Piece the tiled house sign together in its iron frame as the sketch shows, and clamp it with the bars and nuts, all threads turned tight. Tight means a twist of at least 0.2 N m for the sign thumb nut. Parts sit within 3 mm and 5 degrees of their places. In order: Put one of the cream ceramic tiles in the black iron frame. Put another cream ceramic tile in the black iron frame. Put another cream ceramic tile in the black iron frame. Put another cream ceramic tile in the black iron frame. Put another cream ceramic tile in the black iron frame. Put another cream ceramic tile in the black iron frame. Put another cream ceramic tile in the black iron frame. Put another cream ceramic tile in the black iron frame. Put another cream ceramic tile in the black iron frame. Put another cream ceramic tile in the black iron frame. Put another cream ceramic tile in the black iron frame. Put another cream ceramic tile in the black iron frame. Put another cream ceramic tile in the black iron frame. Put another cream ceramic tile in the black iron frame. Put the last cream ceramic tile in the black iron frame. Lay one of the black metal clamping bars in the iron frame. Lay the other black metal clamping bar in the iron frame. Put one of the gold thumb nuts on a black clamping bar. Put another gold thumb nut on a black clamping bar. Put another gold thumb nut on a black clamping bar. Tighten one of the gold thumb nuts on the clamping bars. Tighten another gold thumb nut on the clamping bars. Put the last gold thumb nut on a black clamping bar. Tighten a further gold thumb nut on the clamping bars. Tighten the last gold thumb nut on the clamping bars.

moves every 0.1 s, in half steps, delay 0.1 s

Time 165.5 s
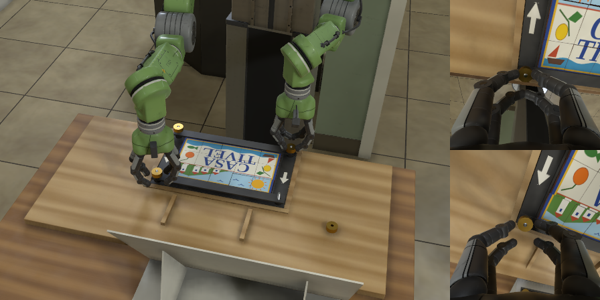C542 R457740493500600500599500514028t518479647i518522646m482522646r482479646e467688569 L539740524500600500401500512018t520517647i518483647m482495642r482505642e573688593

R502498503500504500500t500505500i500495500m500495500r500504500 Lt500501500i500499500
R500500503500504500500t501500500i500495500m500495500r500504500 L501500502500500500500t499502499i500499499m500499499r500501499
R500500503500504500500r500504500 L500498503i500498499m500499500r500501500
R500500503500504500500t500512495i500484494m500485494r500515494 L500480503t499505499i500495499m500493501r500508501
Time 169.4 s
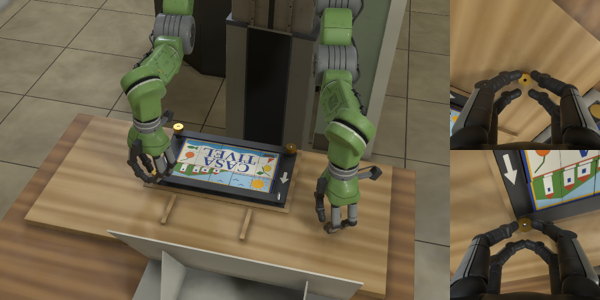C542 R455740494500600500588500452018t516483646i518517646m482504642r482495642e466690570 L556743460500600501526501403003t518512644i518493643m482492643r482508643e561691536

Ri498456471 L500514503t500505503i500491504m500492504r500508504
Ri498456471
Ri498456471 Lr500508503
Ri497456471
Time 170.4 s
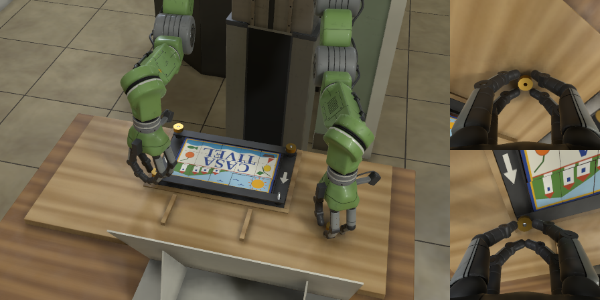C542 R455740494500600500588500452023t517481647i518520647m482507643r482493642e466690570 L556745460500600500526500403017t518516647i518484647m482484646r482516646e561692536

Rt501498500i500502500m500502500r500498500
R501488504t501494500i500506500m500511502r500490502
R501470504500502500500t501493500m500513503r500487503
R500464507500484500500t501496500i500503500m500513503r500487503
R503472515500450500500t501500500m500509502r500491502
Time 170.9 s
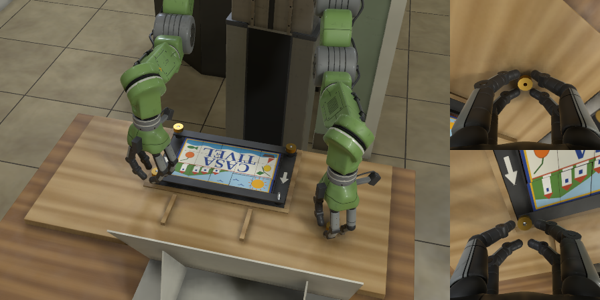C542 R455736494500600500588500452034t518475647i518525647m482517644r482483644e466688570 L556745460500600500526500403017t518516647i518484647m482484646r482516646e561692537

R506480530500416500500t500502500i500499500m500505502r500495502 L500500503
R509482540500396500500m500503501
R511482551500388500500
R512482555500386500500
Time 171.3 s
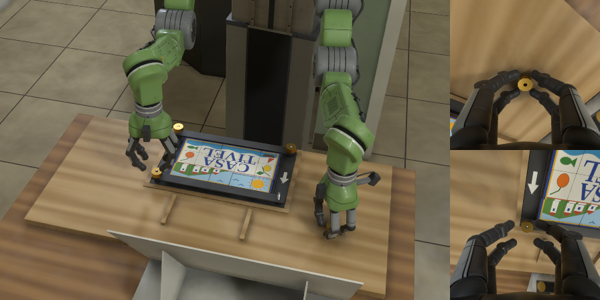C542 R456732500500600499599500513033t518476647i518524647m482523646r482476647e467688577 L556745460500600500526500403017t518517647i518484647m482484646r482516646e561692537

R512484560501386502500
R514488559501384502500
R514492559503384500500e508478553 Le499502498
R513494557503386500500
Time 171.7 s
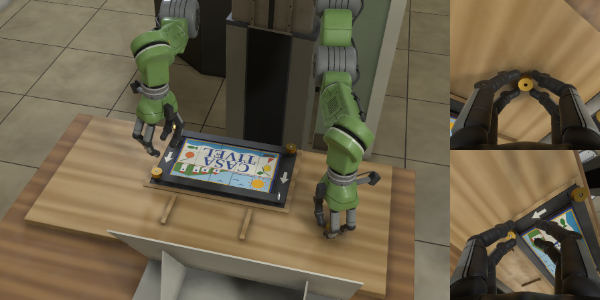C542 R459729512500600499556501583032t518476647i518524647m482524646r482476647e469685589 L556745460500600500526500403017t518517647i518484647m482484646r482516646e561692536

R514498559502384499500
R512504560500384500500
R512506560500386500500
R514510559500386500500
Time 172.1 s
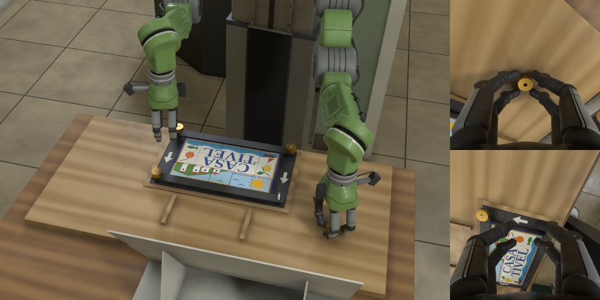C542 R462729525500600499476501597032t518476647i518524647m482524646r482476647e471682602 L556745460500600500526500403017t518517647i518484647m482484646r482516646e561692536

R514514559501386502500
R512518560501386502500
R511516554502386499500
R510516546502386499500e504492544
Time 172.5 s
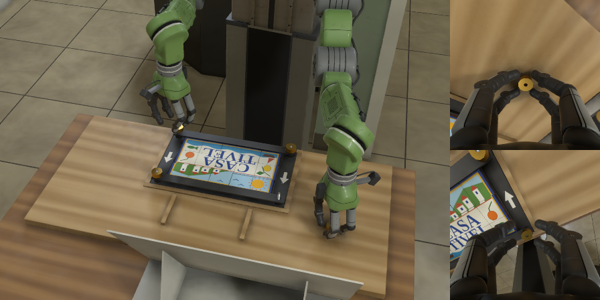C542 R465732537500600500412500547032t518476647i518524647m482524646r482476647e472679614 L556745460500600500526500403017t518517647i518484647m482484646r482516646e561692536

R508512536500402500500e501498533
R506510525500434500500
R502504513500464500500
hold
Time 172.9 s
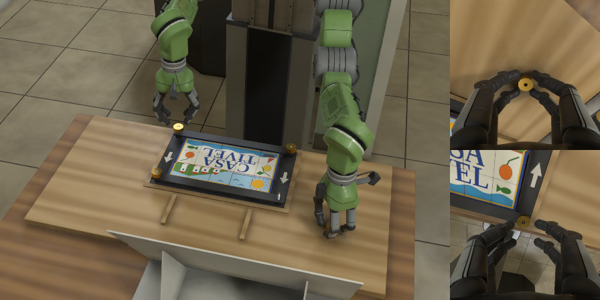C542 R467734543500600500401500488032t518476647i518524647m482524646r482476647e472679620 L556745460500600500526500403017t518517647i518484647m482484646r482516646e561692536

hold
hold
Lt500494500i500505500m500505500r500495500
hold
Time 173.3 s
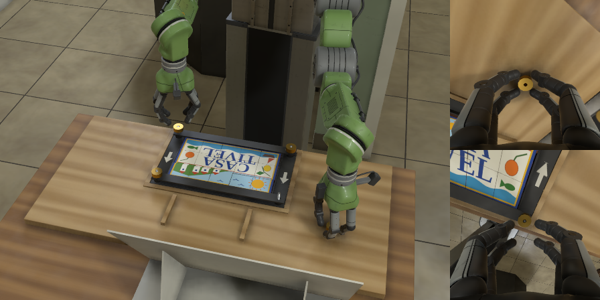C542 R467734543500600500401500485032t518476647i518524647m482524646r482476647e472679620 L556745460500600500526500403015t518516647i518484647m482484647r482516646e561692536

Lt500494500i500506500m500505500
Lt500494500i500506500m500505500r500495500
Lt500494500i500506500m500505500r500495500
Lt500494500i500506500m500505500r500495500
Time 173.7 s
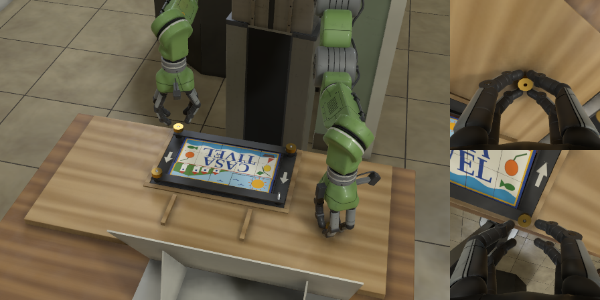C542 R467734543500600500401500485032t518476647i518524647m482524646r482476647e472679620 L556745460500600500526500403000t518508647i518491647m482491647r482510647e561692536

R500502503500494500500 Lm500505500r500495500
R498508501500486500500 Lt500496498i500505498m500503499r500497499
R498512501500480500500 L501496502t500493497i500510496m500508497r500493497
R498512501500478500500 L501492502
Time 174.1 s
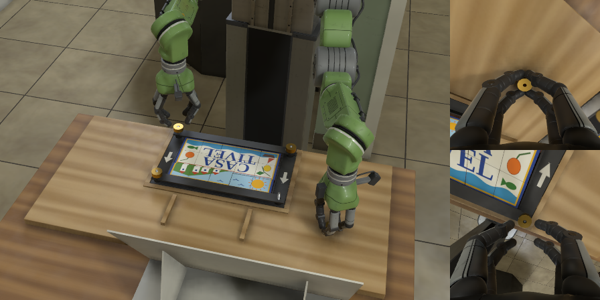C542 R466736543500600500403500477032t518476647i518524647m482524646r482476647e472679620 L556745460500600500526500403000t518506647i518493647m482493647r482507647e561692536

R497514502500482500500 L501482502t500492497i500511495m500509496r500491496
R498516501 L500470503t500492496i500512495m500510496r500490496
R500512503 L496468505500482500500
R500506503 L487476509500450500500r500491496
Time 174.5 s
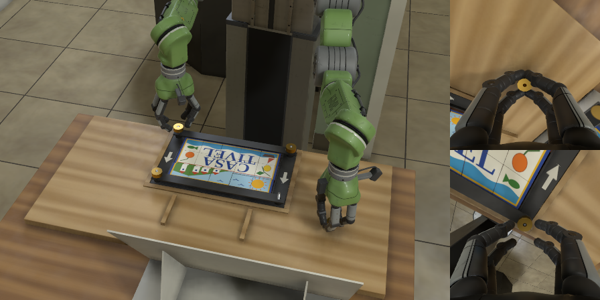C542 R466739543500600500405500469032t518476647i518524647m482524646r482476647e472680620 L556740460500600500531500405000t518505647i518493647m482494647r482506646e561691536

L478482518500420500500t500492496i500513494m500510495r500490495
L470480523500402500500t500491495i500514493m500512494r500488494
L463478528500392500500t500489495i500516492m500514493r500487494
L459478531500390500500t500488494i500517491m500515492r500485493
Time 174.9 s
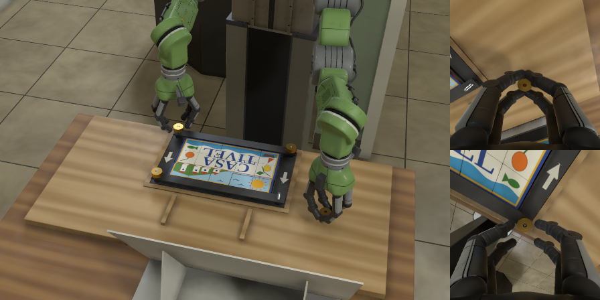C542 R466739543500600500405500469032t518476647i518524647m482524646r482476647e472680620 L550736464500600499583499444000t518505647i518494647m482495646r482506646e559693539

L459478531501390502500
L457482530501390502500
L456488531501390502500
L457494533500392500500
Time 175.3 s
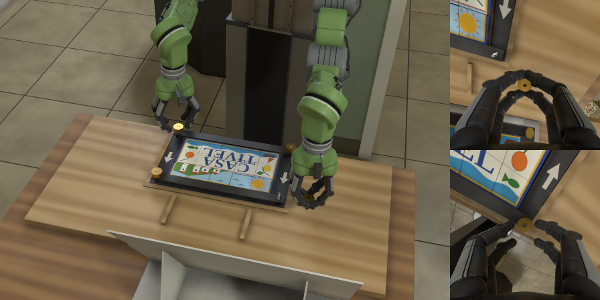C542 R466739543500600500405500469032t518476647i518524647m482524646r482476647e472680620 L541732470500600499598500522000t518505647i518494647m482495646r482506646e557695542

L457498533500392500500
L457502533501390502500
L460504530501390502500
L467506526501390502500e494504512
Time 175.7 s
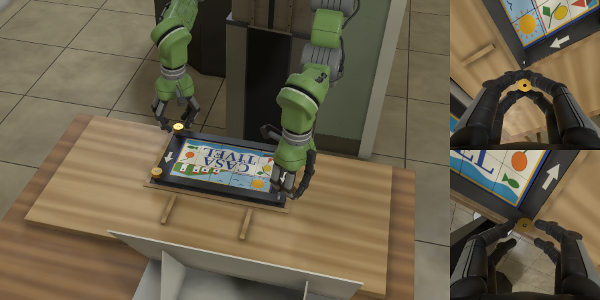C542 R466739543500600500405500469032t518476647i518524647m482524646r482476647e472680620 L532733477500600500553500585000t518505647i518494647m482495646r482506646e554697546

L475504520501406502500e494502509
L486504515500436500500e496504505
L493502507500466500500e497504502
R501498502 L497502502e498502501
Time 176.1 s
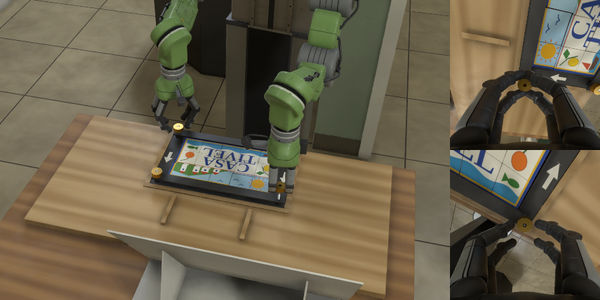C542 R466739543500600500405500469032t518476647i518524647m482524646r482476647e472680620 L528734480500600500505500600000t518505647i518494647m482495646r482506646e553698547

Le500500500
L501500502500500500500
hold
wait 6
Rt500505500i500495500m500495500r500505500 L503502500t500485493i500522489m500519490r500481490
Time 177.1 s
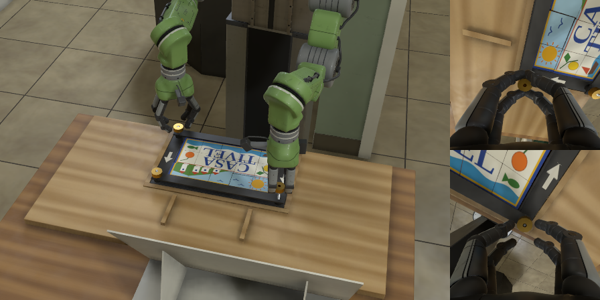C542 R466739543500600500405500469032t518476647i518524647m482524646r482476647e472680620 L528734480500600500504500600000t518505647i518494647m482495646r482506646e553698547

R501498502500502500500 L503504500t500484492i500523488m500520489r500480489
R501498502500504500500t500505500i500495500r500505500 L501508502t500487493i500520489
R500498500500506500500t500502500i500498500r500502500 L501510502498494501500t500490495i500516492m500513494r500487494
R500500500500506500500t500504498i500494498m500494498r500506498 L501512502498468501500i500516491m500513493r500486493
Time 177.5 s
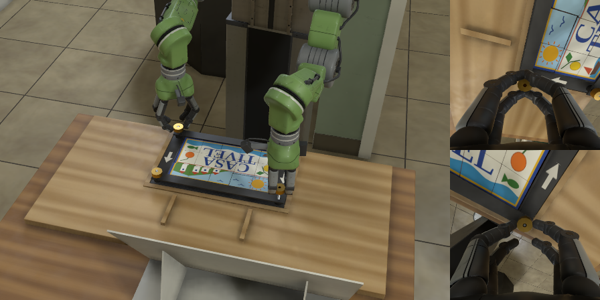C542 R466739543500600500404500471023t518481647i518519647m482519646r482481647e472680620 L528736480500600500502500600000t519503646i518496647m482497645r482504645e554699548

R501500502500512500500t500510496i500486495m500487495r500514495 L501514502500442500500t499489494i500517490m500514492
R508500504500548500500t500515494i500479491m500480491r500521491 L500514503500430500500t499490495i500515492m500512493r500487493
R514498502498590501500m500484493 L498512501500440500500t499489494i500518491m500515492r500485492
R519498499500610500500t500515494i500480492m500490496 L500506503500502500500t500487493i500520489m500517491r500483490
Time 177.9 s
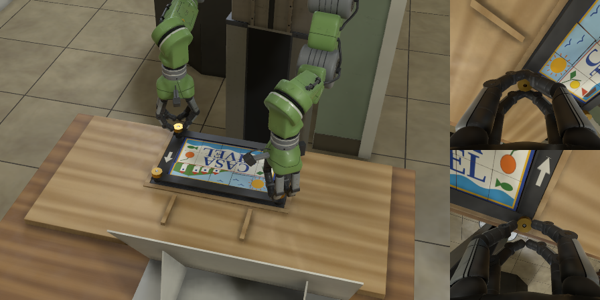C542 R467739543500600500400500506019t518482646i518517646m482506641r482495642e472681620 L528739479500600500460500592000t519503646i518496646m482497645r482504645e554700548

R518498497500614500500r500508496 L502502503500572500500
R515498494500614500500t501514495r500508497 L501500502498610501500
R515498490500616500500i500481492m500493497r500507497 L501500502500618500500r500482490
R511498488500614500500t500513495i500482493m500494498r500506498 L501500502500616500500t499486493i500522488m500517490r500481490
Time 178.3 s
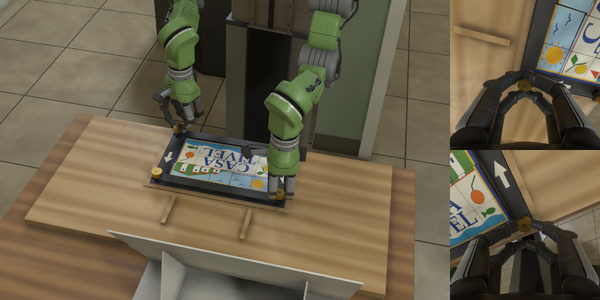C542 R471739541500600500437500578019t518483646i518517646m482506642r482494642e471686618 L528740479500600500524500597000t519503646i518495647m482498645r482505645e554699549

R507498485500614500500t500512496i500483494m500495499r500505498 L500500503500616500500
R504500485500614500500t500511496i500485494m500497499r500503498 L500500503500616500500
R501500484498614501500t500509496i500486495m500498499r500502499 L501498502500616500500
R497498485498614501500t500508497i500489496m500501500r500501500 L501500502500616500500
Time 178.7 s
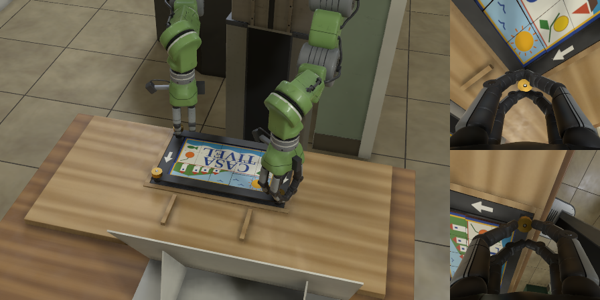C542 R472739538500600500515500599019t518483646i518518646m482506642r482494642e471690614 L528740479500600500589500546000t519503646i518495647m482498645r482505646e554698549

R492498486500614500500t500507498i500490497m500502501r500499501 L501500502499616498500
R489500488500614500500 L501500502499616498500t500491495i500517491m500512494r500485493
R488500489500614500500 L501498502500616500500
R485500493500614500500t500506498i500490497r500499500 L501500502500616500500t500486493i500523487m500517491r500479489
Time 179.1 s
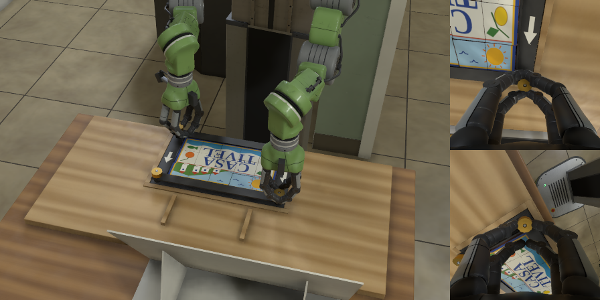C542 R470739535500600500584500555019t518483646i518518646m482508643r482493643e471693610 L528740479500600500593500464000t519502646i518494647m482498644r482506646e554697549

R485500496500614500500t500505499i500492498m500502501r500498501 L500500503500616500500t500486493
R484500501500614500500t500504499i500493498m500503501r500496501 L500498503500616500500r500479488
R483500504500614500500i500494498m500504501 L501498502500616500500
R485500506500614500500t501503498i500496498m500504501r500496501 L501500502500616500500
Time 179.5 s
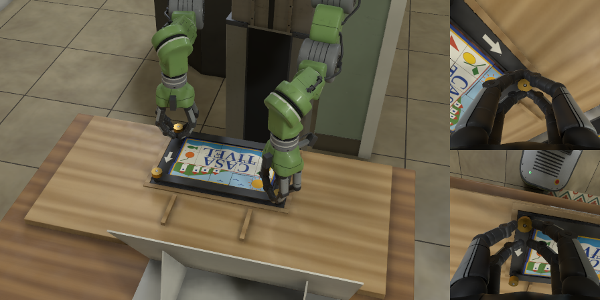C542 R466739534500600500597500475020t518482647i518518647m482511644r482490644e471696609 L528740479500600500535500406000t519503646i518493648m482498644r482507647e554696550

R485500510500614500500t501503499i500496499m500504501r500496501 L501500502498616501500
R488500514500614500500i500494498m500501500r500499500 L501500502498616501500
R491500516500614500500t500507498i500490497m500496499r500504499 L501500502499614498500
R493500517500614500500t500511496i500484494m500489496r500511496 L501498502499616498500
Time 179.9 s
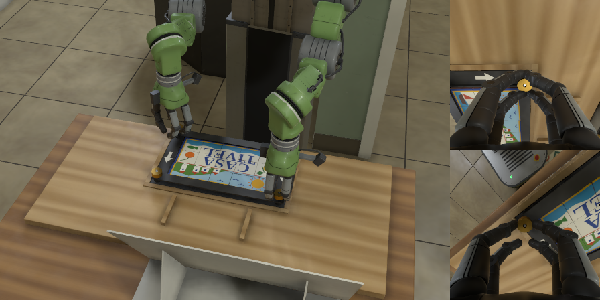C542 R463739537500600500546500411020t518482647i518518646m482513645r482488645e471699610 L528740479500600500453500412000t519503646i518493648m482498644r482508647e555694550

R497500519500614500500i500483494 L501498502500616500500
R501498519500614500500t500511496i500484494 L501500502500616500500
R503498518500612500500t500508497i500487496m500499500r500501500 L501500502500616500500
R507500517500612500500t500507498i500490497m500502501r500499501 L501498502500616500500
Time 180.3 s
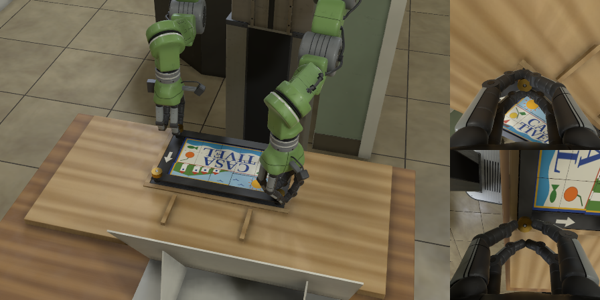C542 R463739540500600500465500406019t518483646i518518646m482507643r482494643e472701613 L528740479500600500403500478000t519503646i518493648m482498644r482508647e555691551

R510500515500606500500t500505499i500492498m500503502r500497502 L501498502500614500500
R507500510500568500500t500505499i500494499m500504502r500496502 L501498502500616500500
R503500505500526500500t500504499i500495499m500505502r500495502 L501498502500608500500
Rt500503499i500496499r500495501 L501498502500568500500t499490494i500519490m500512494r500482491
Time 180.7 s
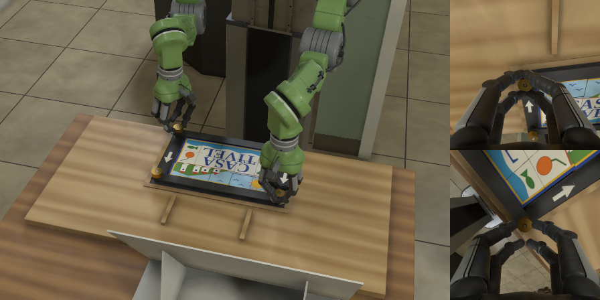C542 R465739542500600499424500435020t518482647i518518647m482511645r482490645e472702615 L528740480501600500417500556000t519503646i518493648m482498644r482508647e555689551

Rm500504501r500496501 L501500502500526500500
Rt500502499i500497499 Lt499491495i500518491m500510495r500484492
Rm500503501r500498501 Lt500487494i500522489m500514493r500480490
hold
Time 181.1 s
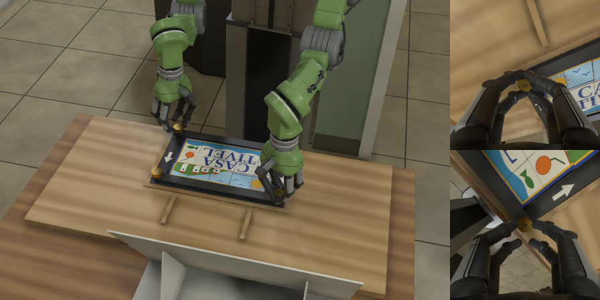C542 R465739542500600499424500435021t518482647i518518647m482514645r482487645e472702615 L528740479501600500424500565000t519503646i518493648m482498645r482508647e555688551

Rt500503499i500495499m500500499r500500499 Lt500489495i500519491m500511494r500483491
Rt500504499i500493498m500497499r500502499 Lm500511495
Rt500505499i500492498m500496499r500503499
Rt500506498i500491497m500496499r500504499
Ri500490497m500496499r500504499
Rt500505498i500492497m500499499r500501499
Rt500504499i500494498m500501500r500499500
Rt500503499i500495499m500503501r500497501
Rt500502499i500497499m500502501r500498501 Lt499491495i500518491m500510495r500484492
R500500503500498500500t500501500i500499500m500499500r500501500 L501498502500498500500t499499498i500508495m500501498r500493495
R500500503500496500500t500499500i500501500m500499499r500501499 L501498502500496500500t500513500i500493498m500487501r500507498
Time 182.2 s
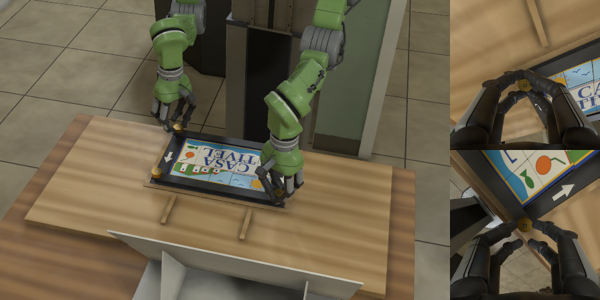C542 R465739542500600500424500435021t518482647i518519647m482512645r482488645e472702615 L528740479501600500424500565000t519503646i518493648m482498645r482508647e555688551

R501500502500496500500t500499500i500501500m500500499r500500499 L500498503500494500500t500519500i500484499m500480502r500515499
R500498500500482500500t500498500i500502500m500502500r500498500 L500498503498482501500t500518501m500481503
R495498493500442500500t500497500i500502500m500503500r500497500 L500496503498442501500m500487501r500511501
R492498489500404500500t500495500i500505500m500508501r500492501 L501494502500404500500
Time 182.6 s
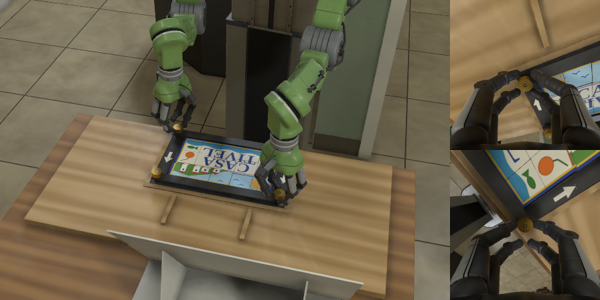C542 R464739542500600500432500427025t518480647i518521647m482512644r482488644e472702614 L528740480500600500417500556026t519522647i518480646m482480647r482521646e555689551

R492500486500388500500t500497500m500509502r500491502 L500496500500388500500m500498500
R496500483501386502500i500502500m500508502r500491502 L501498502500386500500
R500498483500384500500m500505501 L501498502500384500500
R504498485500384500500m500503501 L501500502500384500500
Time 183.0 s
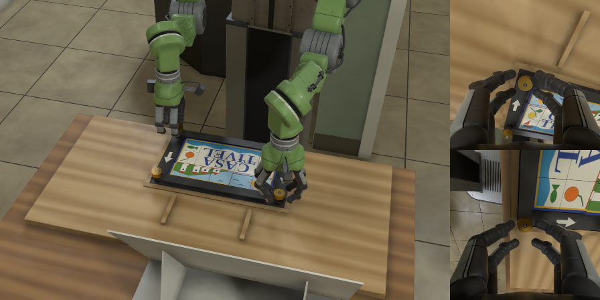C542 R463739538500600500506500400032t518477647i518525647m482521646r482479646e472700611 L528739480500600500402500478031t519524647i518477647m482476647r482523646e555691551

R508498487498386501500r500498500 L500500503500384500500
R512498489498386501500 L500498503500384500500
R513498491500386500500 L500498503500384500500
R515500494500384500500 L501500502500384500500
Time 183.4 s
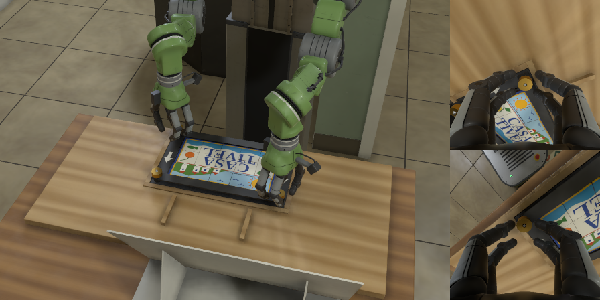C542 R465739535500600500578500438032t518477647i518524647m482523647r482477646e471698609 L528739480500600500452500412031t519524647i518477647m482476647r482523646e555693550

R517500496500384500500 L501500502500384500500
R517498500500386500500 L501498502500384500500
R518498505500386500500 L501498502500384500500
R517500507500386500500e501472512 L498498501500386500500e499506498
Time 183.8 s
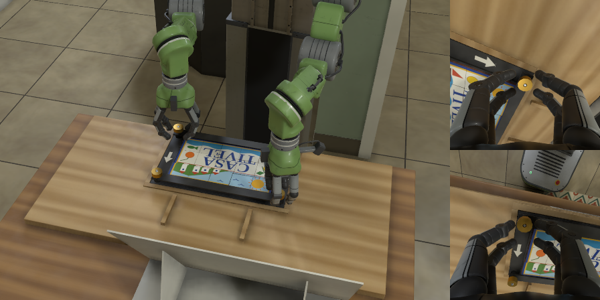C542 R468739534500600500598500517032t518477647i518524647m482523647r482477646e471695609 L528739479500600500534500406031t519524647i518477647m482476647r482523646e555695550

R515500511500386500500 L497500500500386500500
R512498514499386498500 L498498497500384500500
R509500516499386498500 L502500496500384500500
R507498517500386500500 L504498495500384500500
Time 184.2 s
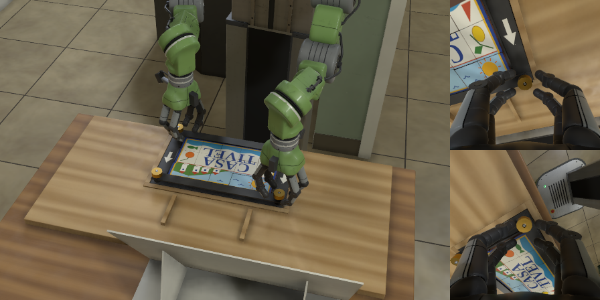C542 R471739536500600500553500585032t518477647i518524647m482523647r482477646e471690613 L528739479500600500593500463031t519524647i518477647m482476647r482523646e554696549

R504500519500386500500 L505500497500384500500
R501498519500386500500 L508498497500386500500
R497500519500386500500 L510498500500384500500
R494500519500386500500 L511498502500384500500
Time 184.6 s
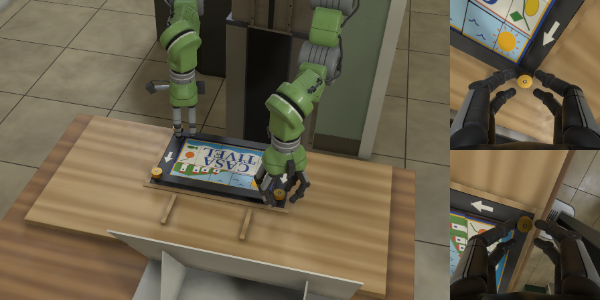C542 R472739540500600500472500596032t518477647i518524647m482523647r482477646e471687617 L529739478500600500589500545031t519524647i518477647m482476647r482523646e554697548

R490500517500386500500 L512498506500384500500
R488498514500384500500 L511498509500384500500
R485498510500386500500 L508500511500386500500
R485498506500386500500 L508500514500384500500
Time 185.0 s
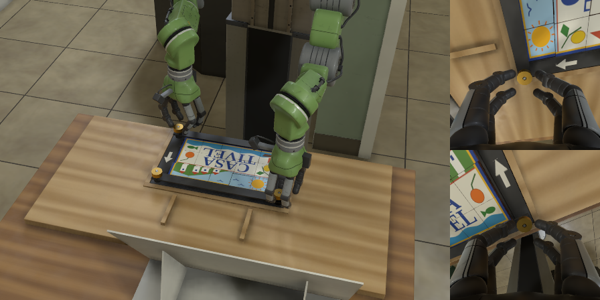C542 R469739543500600500410500543032t518477647i518524647m482523647r482477646e472683619 L531739479500600500525500597031t519524647i518477647m482476647r482523646e555699549

R482500503500386500500 L504498517499384498500
R486500500500398500500 L501498516500398500500
R491500501500440500500 L500498510500442500500
L501500504500480500500
